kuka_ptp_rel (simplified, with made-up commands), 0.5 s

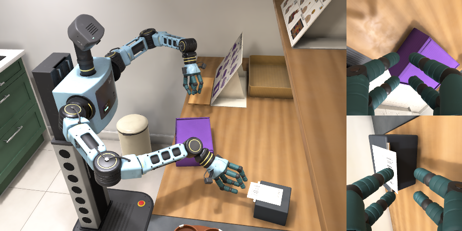R joints 73 47 -79 86 -151 56 67, 706 -290 946, 80 -17 -57, -56 11 -82, 25, tips 18 -21 131, 19 20 131, -19 21 131, -19 -20 131. L joints 106 68 -95 111 -70 73 -2, 476 205 1032, 18 -42 -89, 69 -60 42, 11, tips 18 13 131, 19 -14 131, -19 -14 131, -19 14 131. Torso joints 662. Base. Camera 673 -1121 1838, -19 80 -58, 98 19 -6

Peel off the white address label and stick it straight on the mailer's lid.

R: PTP_REL {A1 0.62, A2 -3.36, A3 0.13, A4 -8.31, A5 2.38, A6 -4.70, A7 -4.53}
R: GRIP(25.2)
L: GRIP(11.1)
